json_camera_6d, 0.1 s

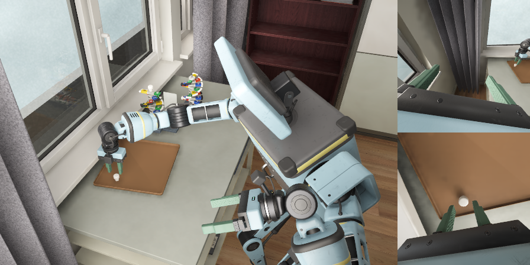R -369 167 1549, 0 80 61, 98 14 -17, 41. L 32 197 837, -94 21 26, 20 -29 94, 110. Base. Camera 1140, 0 -79 -61
{"right": {"position": [-0.369, 0.167, 1.549], "rotation": [0.221, -0.591, 0.776, 0.975, 0.135, -0.174], "gripper": 0.041}, "left": {"position": [0.032, 0.197, 0.837], "rotation": [-0.275, -0.934, -0.227, 0.198, -0.286, 0.938], "gripper": 0.110}, "base": [0.000, 0.000, 0.000]}

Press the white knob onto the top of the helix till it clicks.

{"right": {"position": [-0.369, 0.167, 1.549], "rotation": [0.221, -0.592, 0.775, 0.975, 0.136, -0.174], "gripper": 0.041}, "left": {"position": [0.032, 0.197, 0.837], "rotation": [-0.275, -0.934, -0.227, 0.198, -0.286, 0.937], "gripper": 0.110}, "base": [0.000, 0.000, 0.000]}
